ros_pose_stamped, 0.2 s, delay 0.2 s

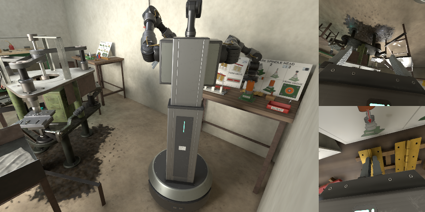R 434 -556 826, 0 0 -100, -56 -83 0, 8. L 408 300 1010, -12 56 -82, -98 -22 0, 110. Base. Camera -1038 29 1330, 89 13 -44, 15 -99 0
right_pose: {position: {x: 0.4344, y: -0.5564, z: 0.8262}, orientation: {x: -0.956, y: 0.295, z: 0.000, w: 0.000}}
right_gripper: {position: 0.0076}
left_pose: {position: {x: 0.4078, y: 0.3004, z: 1.0099}, orientation: {x: -0.744, y: 0.597, z: 0.232, w: 0.188}}
left_gripper: {position: 0.1100}
base: {forward: 0.0000, left: 0.0000, turn_left: 0.000}

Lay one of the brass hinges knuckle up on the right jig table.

right_pose: {position: {x: 0.4340, y: -0.5566, z: 0.8395}, orientation: {x: -0.956, y: 0.295, z: 0.000, w: 0.000}}
right_gripper: {position: 0.0000}
left_pose: {position: {x: 0.4098, y: 0.2997, z: 1.0095}, orientation: {x: -0.748, y: 0.601, z: 0.215, w: 0.181}}
